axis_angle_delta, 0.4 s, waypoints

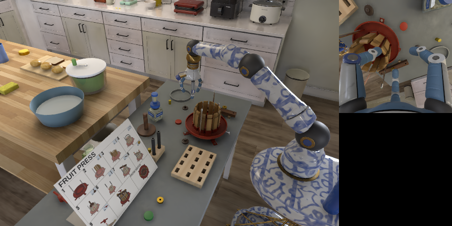R 633 -204 1000, 1 1 -100, 51 -86 -1, 69, tips 0 -43 146, 37 21 147, -37 21 147. Base. Camera 212 822 1703, 38 -70 -61, -88 -47 -1

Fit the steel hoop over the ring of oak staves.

position: 0.0 -0.1 0.0; rotation: 0.86 0.51 0.06 0.1; gripper: 6.9; thumb: 0.0 0.0 0.0; index: 0.0 0.0 0.0; middle: 0.0 0.0 0.0
base: 5.5 -8.7 0.1
